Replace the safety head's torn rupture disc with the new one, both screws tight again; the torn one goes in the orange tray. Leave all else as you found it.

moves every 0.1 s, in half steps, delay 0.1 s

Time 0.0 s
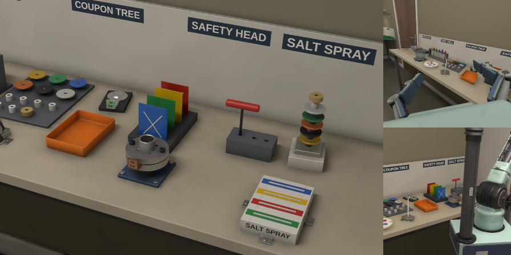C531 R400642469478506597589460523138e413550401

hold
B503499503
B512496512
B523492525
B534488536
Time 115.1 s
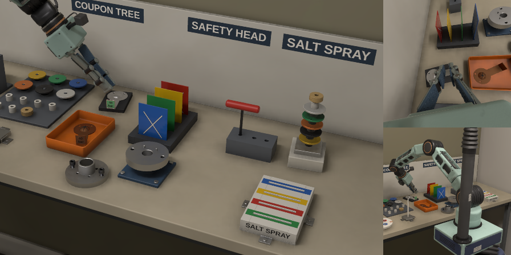C531 R448675588564577491486500401014e395582516

R501504498500500500508
R502508497500498500500
R505516496
R505522496500498500500
R502530497
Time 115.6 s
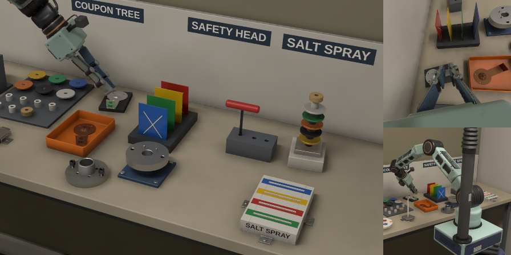C531 R448677587564577492487500401014e396582516

R500530500
R500530500e507516507
R500526500
R501516498
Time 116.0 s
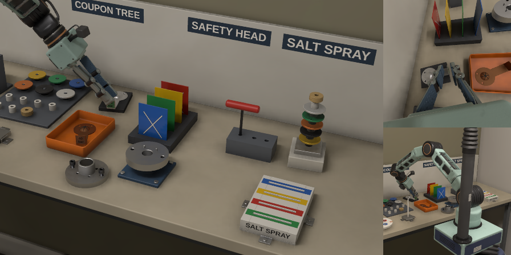C531 R449684587564577492488500401022e397586518

R500510500
hold
hold
hold
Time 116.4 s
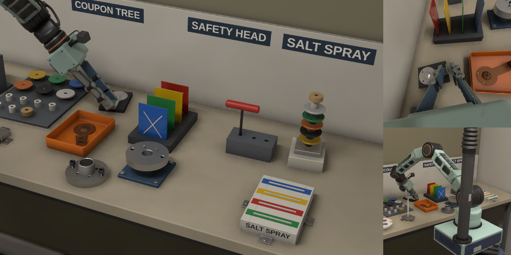C531 R449686587564577492488500401022e397586518

R500500500500500500478
hold
hold
hold
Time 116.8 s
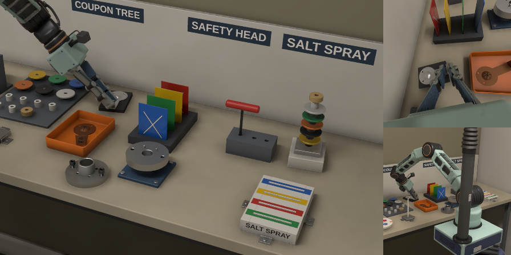C531 R449686587564577492488500401007e397586518

hold
hold
hold
hold
R500496500
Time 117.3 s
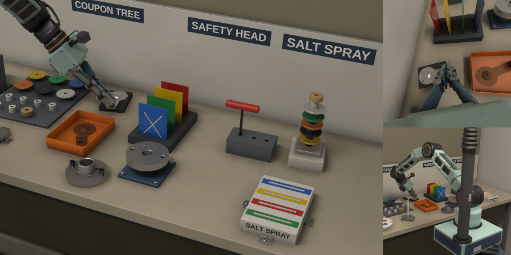C531 R449686587564577492488500401001e397586518

R500490500
R500484500
R500482500
R500482500
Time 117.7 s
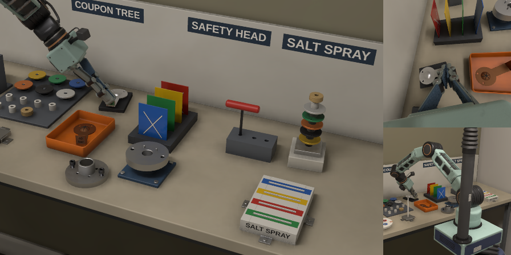C531 R449684587564577492488500401001e397585518

R500486500
hold
hold
hold
R500496500
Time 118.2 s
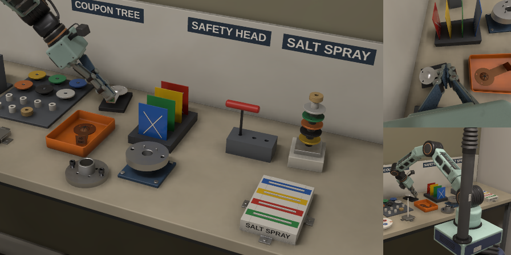C531 R449681587564577492488500401001e397584517

R500490500
R501480494
R505468484
R508448467500504500500
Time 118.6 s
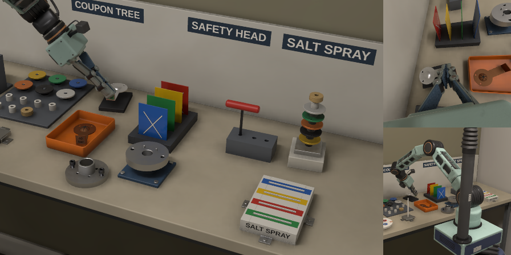C531 R449677586564577492488500401001e397581515

R514432450500506500500
R519420434500508500500
R523412420500508500500
R524416411500510500500
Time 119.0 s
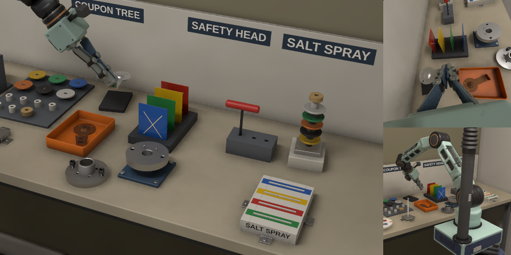C531 R453663574564577490484501401001e396571506

R526426408497510501500
R528446400497510501500
R531468392498510499500
R531490388500510500500
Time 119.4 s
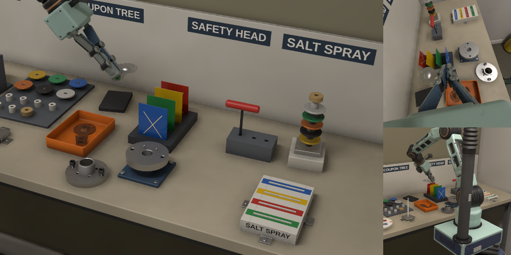C531 R459648550563576485477501403001e394554486

R533508384499510502500
R531528388499510502500
R531546392498510499500
R529560398498508499500
